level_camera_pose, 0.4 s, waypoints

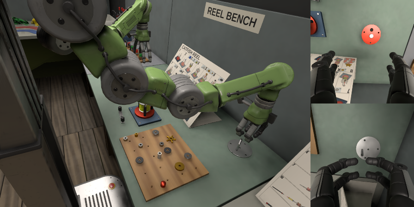R 381 486 504, 0 100 0, 83 0 56, 15, tips 18 -16 130, 18 15 131, -18 15 131, -18 -15 131. L -55 388 1028, 0 100 0, -44 0 90, 126, tips 18 74 147, 18 -74 147, -18 -74 147, -18 74 147. Base. Camera 588, 3 57 82, 100 -6 0
R595621376500600500583500556015t500500500i500500500m500500500r500500500 L486597507500600500456500590126t500500500i500500500m500500500r500500500 B500500500

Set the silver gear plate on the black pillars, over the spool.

R596635375500600500582500558015
